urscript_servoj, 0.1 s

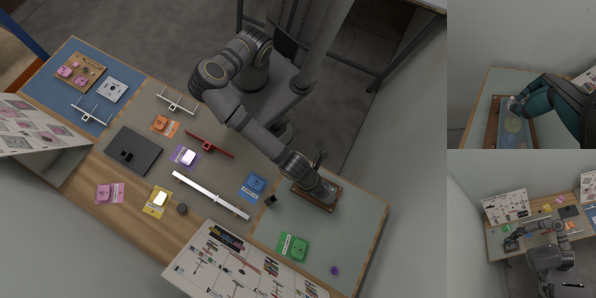R joints -7 64 75 102 -53 26 24, 179 488 858, -47 11 -87, 20 98 1, 4, tips 15 27 104, 14 51 105, 5 37 59. Torso joints 471. Base. Camera 493 375 1640, -20 -26 -95, -75 66 -2
servoj([-0.1296, 1.1225, 1.3167, 1.7830, -0.9194, 0.4613, 0.4109])
rq_move(242)
set_thumb([0.015, 0.027, 0.104])
set_index([0.014, 0.051, 0.105])
set_middle([0.005, 0.037, 0.059])
set_torso([0.471])
set_base([0.000, 0.000, 0.0000])

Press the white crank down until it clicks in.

servoj([-0.1184, 1.0979, 1.3446, 1.7822, -0.8948, 0.5019, 0.4127])
rq_move(157)
set_thumb([0.012, 0.004, 0.105])
set_index([0.013, 0.075, 0.107])
set_middle([0.005, 0.037, 0.061])
